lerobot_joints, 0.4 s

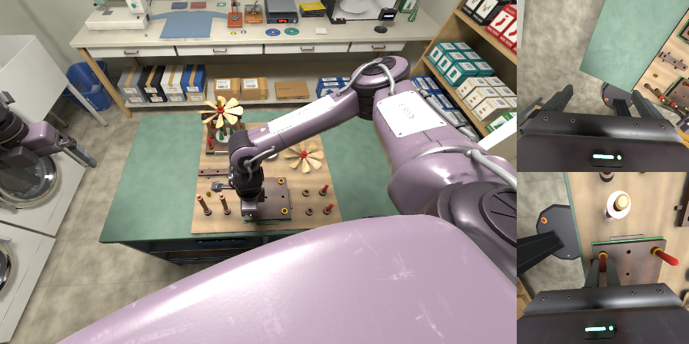R joints 80 32 -112 110 -67 -17 97, 360 -101 92, 0 0 -100, 94 -35 0, 12. L joints 125 43 -130 90 -75 25 132, 532 294 323, 0 0 -100, 0 -100 0, 110. Torso joints 898. Base. Head -23 59. Camera 120 -26 733, 48 -21 -85, -39 -92 0
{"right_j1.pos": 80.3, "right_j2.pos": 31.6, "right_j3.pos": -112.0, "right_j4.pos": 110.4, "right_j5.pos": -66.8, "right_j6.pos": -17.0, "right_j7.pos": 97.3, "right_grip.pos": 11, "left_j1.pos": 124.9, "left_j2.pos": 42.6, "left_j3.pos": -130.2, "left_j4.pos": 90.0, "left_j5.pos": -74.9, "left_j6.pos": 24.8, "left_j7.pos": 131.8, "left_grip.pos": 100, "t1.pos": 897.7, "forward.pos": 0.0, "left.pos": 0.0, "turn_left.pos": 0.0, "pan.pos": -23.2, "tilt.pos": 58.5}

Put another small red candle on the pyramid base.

{"right_j1.pos": 79.3, "right_j2.pos": 31.4, "right_j3.pos": -112.5, "right_j4.pos": 109.3, "right_j5.pos": -65.7, "right_j6.pos": -17.7, "right_j7.pos": 96.3, "right_grip.pos": 31, "left_j1.pos": 124.8, "left_j2.pos": 42.4, "left_j3.pos": -130.2, "left_j4.pos": 89.8, "left_j5.pos": -74.9, "left_j6.pos": 24.9, "left_j7.pos": 131.8, "left_grip.pos": 100, "t1.pos": 897.4, "forward.pos": -0.1, "left.pos": 0.1, "turn_left.pos": 0.0, "pan.pos": -23.1, "tilt.pos": 58.5}
